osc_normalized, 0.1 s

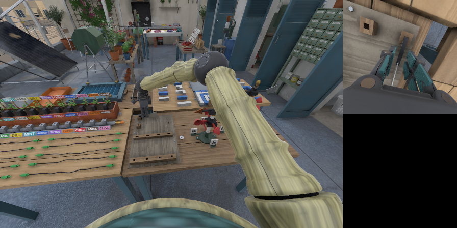R 842 204 53, -2 7 -100, 99 13 -1, 30. Base. Camera 134 1 676, 75 0 -66, 1 -100 0

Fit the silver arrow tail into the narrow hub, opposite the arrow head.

[0.001, 0.000, -0.027, 0.000, 0.000, 0.000, 0.47, 0.000, 0.000, 0.000]
